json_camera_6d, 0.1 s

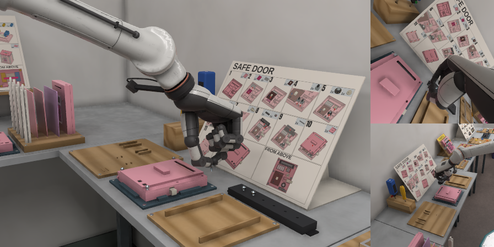R 63 97 874, 15 99 8, 75 -16 64, 0, tips 24 54 154, 26 77 157, 9 62 100, -14 58 89, -30 56 81. Base. Camera 362, 1 -97 -25
{"arm": {"position": [0.063, 0.097, 0.874], "rotation": [-0.646, 0.034, 0.762, 0.749, -0.162, 0.642], "gripper": 0.000, "thumb": [0.024, 0.054, 0.154], "index": [0.026, 0.077, 0.157], "middle": [0.009, 0.062, 0.100], "ring": [-0.014, 0.058, 0.089], "little": [-0.030, 0.056, 0.081]}, "base": [0.000, 0.000, 0.000]}

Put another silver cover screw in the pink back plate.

{"arm": {"position": [0.040, 0.099, 0.893], "rotation": [-0.674, 0.034, 0.738, 0.725, -0.161, 0.669], "gripper": 0.000, "thumb": [0.024, 0.056, 0.154], "index": [0.026, 0.076, 0.156], "middle": [0.009, 0.062, 0.100], "ring": [-0.015, 0.058, 0.089], "little": [-0.029, 0.056, 0.080]}, "base": [0.000, 0.000, 0.000]}
